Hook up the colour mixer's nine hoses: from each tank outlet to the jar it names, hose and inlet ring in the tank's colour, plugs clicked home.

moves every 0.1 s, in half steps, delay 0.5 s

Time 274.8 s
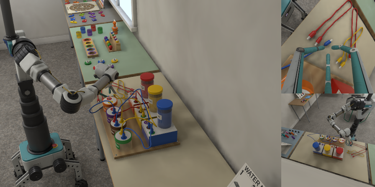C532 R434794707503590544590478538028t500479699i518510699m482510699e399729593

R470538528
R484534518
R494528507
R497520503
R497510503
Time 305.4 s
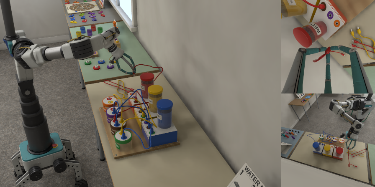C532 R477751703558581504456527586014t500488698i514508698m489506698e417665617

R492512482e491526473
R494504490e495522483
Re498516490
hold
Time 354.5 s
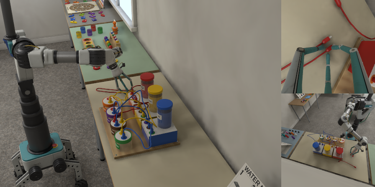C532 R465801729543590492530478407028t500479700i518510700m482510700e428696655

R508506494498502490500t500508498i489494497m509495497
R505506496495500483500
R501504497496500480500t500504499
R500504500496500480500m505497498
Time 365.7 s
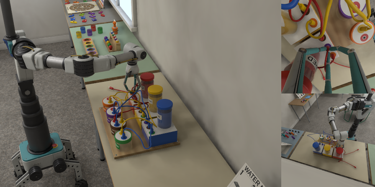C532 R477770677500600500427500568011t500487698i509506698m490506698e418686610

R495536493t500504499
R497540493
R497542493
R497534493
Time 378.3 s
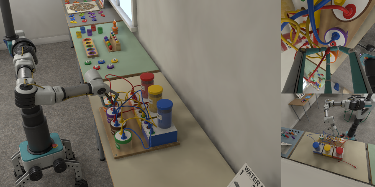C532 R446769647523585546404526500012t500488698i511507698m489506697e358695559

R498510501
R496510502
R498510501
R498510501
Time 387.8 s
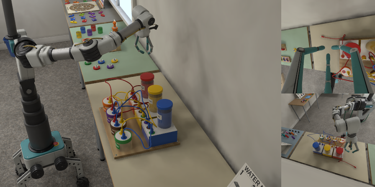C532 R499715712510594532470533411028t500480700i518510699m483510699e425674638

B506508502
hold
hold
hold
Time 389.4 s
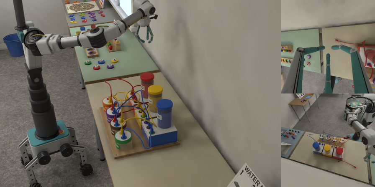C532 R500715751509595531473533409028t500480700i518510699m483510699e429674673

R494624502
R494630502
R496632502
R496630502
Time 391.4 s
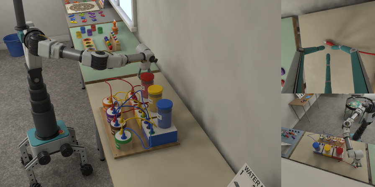C532 R499793752509595531474532409028t500480700i518510699m483510699e428708669

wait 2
R512510502500502500500
R526524500
R525534503
R514534503
R501526502
R498518501499502498500
R495510504499510498500
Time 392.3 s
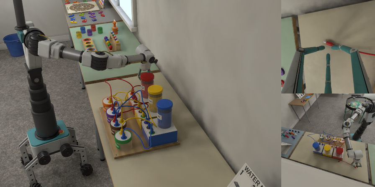C532 R500794752509594532474533409028t500480700i518510699m483510699e428709669

R494504507500518500500
R493504509500524500500
R494504511502526499500i499500500
R493504514506526498500t500505499i495497499m505497499
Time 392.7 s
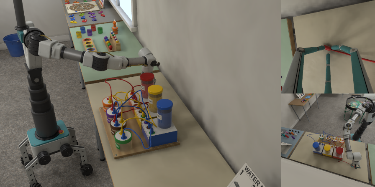C532 R504800752509594532473533409028t500480700i518510699m483510699e429712674

R493504514510526494500t500508498i491495498m509495497
R491506510516524491500
R492506508519522488500i492494497m506496498
R493504505519516488500t500505499i492492497m504497499
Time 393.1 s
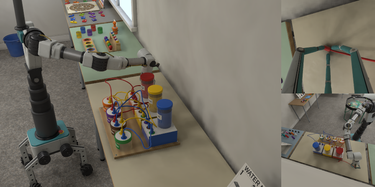C532 R504801753512594531466534412028t500479700i518510699m483510699e428713674

R494504507517512489500t500508498i490491496m506496498
Rt500509498i489491496m508497498
Rt500510497i488491495m509496497
Rt500511497i486490495m510496497
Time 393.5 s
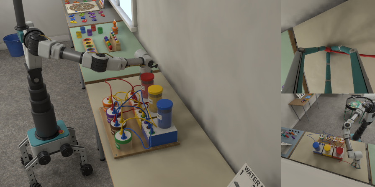C532 R504802756520592534454539420018t500483698i514510699m490506697e428713670

R496500502t500512496i485489494m511494496
hold
hold
hold
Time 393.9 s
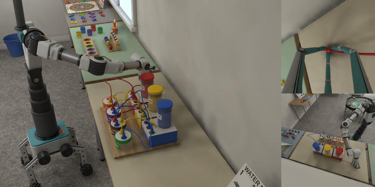C532 R504802757529587541451550429016t500484699i514509699m491505697e425714663

R496476502t500515495i479485491m517492493
R496450500t500516494i478484490m518491492
R495414498t500516494i477484489m520491491
R491388495t500514496i478486491m519491492
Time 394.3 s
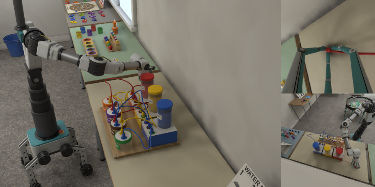C532 R504802757529586541451551429015t500485698i514509698m491505697e425714663

R487366490t500516495i478487491m518489492
R483356485
R478350479499498498500i477487490e492438460
R474350474497494497500e487440458
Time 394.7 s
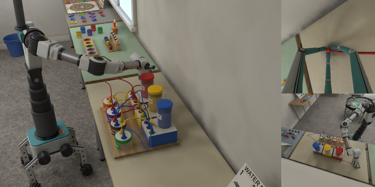C532 R504799757529586541451550429013t500486698i514507698m491505697e425713662

R468352470495490493500e484442457
R463356463494486492500e478448453
R457362453490480487500
R448370442485474480500
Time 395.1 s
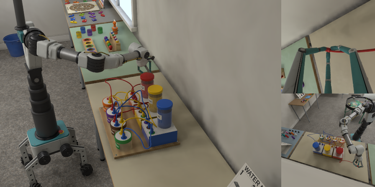C532 R502779755529586541451551429013t500487698i513508698m491505697e425704657

R434384430480466474500
R424402417475458467500
R415424405472452464500
R409444395469450463500t500518493i474484488m522487489
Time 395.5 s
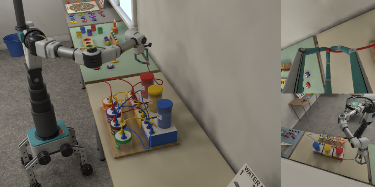C532 R498754750530586541456551426013t500487698i513508698m491505697e422693649

R405464388468450466500t500521492i471483486m525486488
R406476383466452466500t500524490i468481484m528484485
R408488383468456470500
R408494383469460472500t500523491
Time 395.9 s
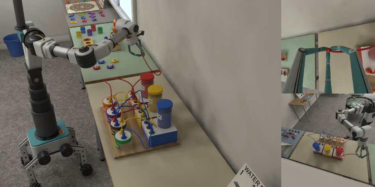C532 R489734738536585539478548415013t500487698i513508698m491505697e415687636

R409498380470462474500t500515495i477485490m520489491e358526414
R411500379470462474500i478485491m519489492e346534421
R411504379470462476500e333542431
R412508378470462476500t500515495i478486490
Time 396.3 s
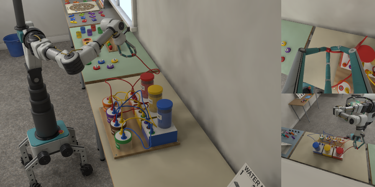C532 R474726719544583535514532406012t500488697i513508698m491505697e399687619

R412514378468462474500
R414520378462460472500e304548478
R417532383456456468500e297554496
R421546390451452466500e298562515
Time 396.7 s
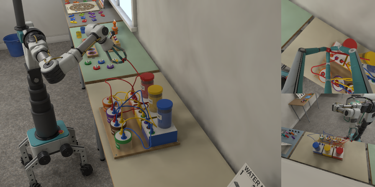C532 R459726698551580531540510409013t500487697i513508699m491505697e376691604

R431574407447450466500
R446600434448452468500
R471622477458462476500t500518494i475484488m523488489
R492630518472476486500t500521492i472482486m526486487
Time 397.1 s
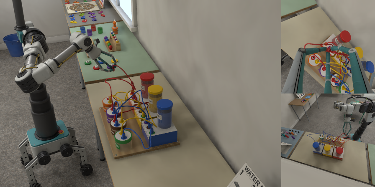C532 R445728676556577528559486420013t500487697i513508699m491505697e344698596

R510618554t500523491i469480484m529484485
R516596574
R517570577
R516550569500500500500i468480483m529485485
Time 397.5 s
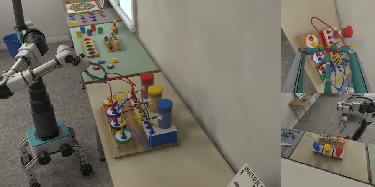C532 R434739659565573524572453448013t500487697i513508699m491505697e312708599

R512532554
R507520538t500519493i472483486m525487488
R504512524t500516495i477486490m519489492
hold
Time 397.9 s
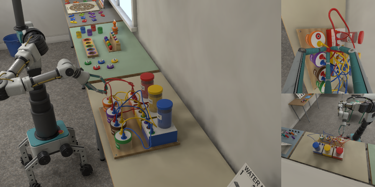C532 R434760664567571522573443462012t500488697i513508699m491505697e310711600

hold
Rm520489491
R499498503
hold
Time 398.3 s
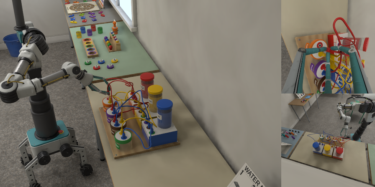C532 R437767674567571522573443462012t500488697i513508699m491505697e321714599

hold
hold
hold
R500498504
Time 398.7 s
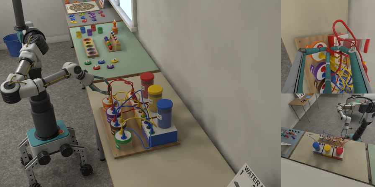C532 R437768675567571522573443462013t500487698i513509699m491505698e323714598

hold
hold
hold
R499498503501500502500
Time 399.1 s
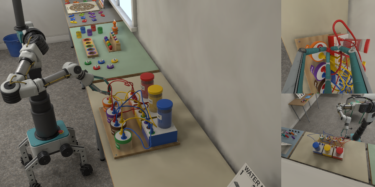C532 R437768675567571522573443462013t500488698i513509699m491505698e323714598

R501500502501500508500
R501504502501500517500e534484492
R503504501501500523500
R503506501500500526500
R501506502501500519500
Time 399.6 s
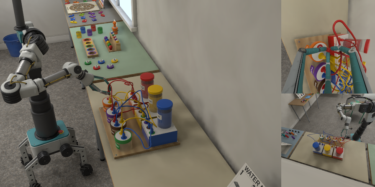C532 R437768676567571522573443462013t500487698i513509699m491505698e324714598

R501508502
R498510501e501504502
R498512501e494510502
R499512503e496506502
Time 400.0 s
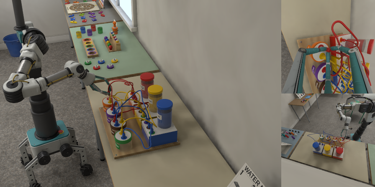C532 R437769676561576522577449462013t500488698i513509699m491505698e329712597

R499512503e498502501
R497510503e498500501
R496510502
R498512501t500519493i473483488m523486489
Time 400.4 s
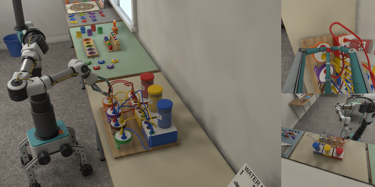C532 R437771676555581523581456461013t500488698i513509699m491505698e334710597

R498514501t500521492i470481486m526484487
R499514503t500524490i467479483m529482485
R499512503
hold
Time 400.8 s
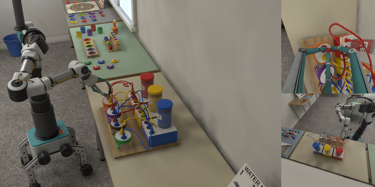C532 R437773676555580523581456461013t500488698i513509699m491505698e334711597

R498510501t500522491
hold
hold
hold
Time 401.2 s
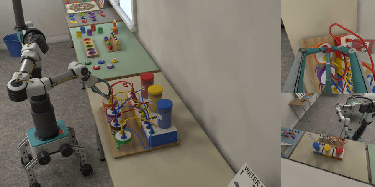C532 R437775676555580523581456461012t500489697i513509699m492506698e333711597

R499504503
R501498502498500505500t500518493i471481486m524484488
R507488506488500529500t500505499i486490494m509493496e588476498
R515478509476500558500t500494502i500498499m495501501e679444508
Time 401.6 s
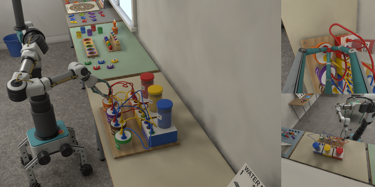C532 R437775676555580523581455461012t500490697i514510699m492507697e333711597

R522470512467500581500t500491503i503500501m492503502e744420530
R524466516465500586500t500494502i502500501
R515470515472500568500
R507478512481500543500t500503500i498499500m502499500
Rt500503499i496498499m503498499
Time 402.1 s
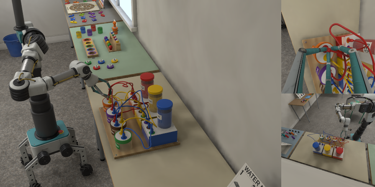C532 R437775675549585520584461462013t500488697i514509699m491506698e337710597

R496494502497500508500t500508497i490494496m510494496
R496498502t500504500i496498500m503498500
Ri498499501m502499501
Rt500501502i500500502m500500502
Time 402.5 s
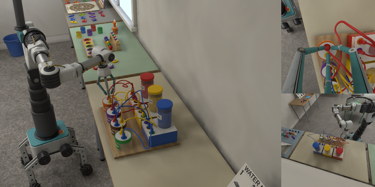C532 R438771676506600503594496467024t500481700i515509700m484509700e375696603

Rt500502500i498499500m502499500
Rt500507498i491495497m509495497
R498498501t500507498i491495497m509495497
R498502501t500506498
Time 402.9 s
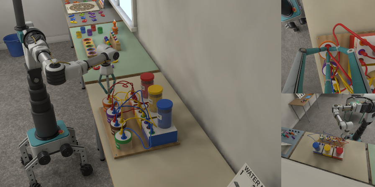C532 R437771677500600501594500467009t500488699i509505698m490505698e382694607

R497508499i492496497m508496497
R497516497
R494524496
R494530496
R496532495498500501500
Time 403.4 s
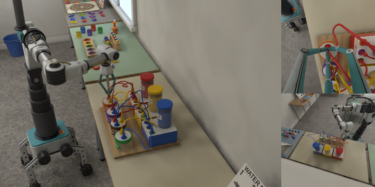C532 R438771677500600501594500467005t500492699i507503699m491504699e382694607

R496528495
R496530495
hold
R496528495
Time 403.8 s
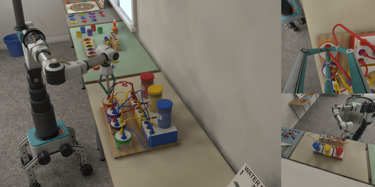C532 R437771676500600501594500467004t500492698i507503698m491504698e382694607

hold
hold
hold
hold
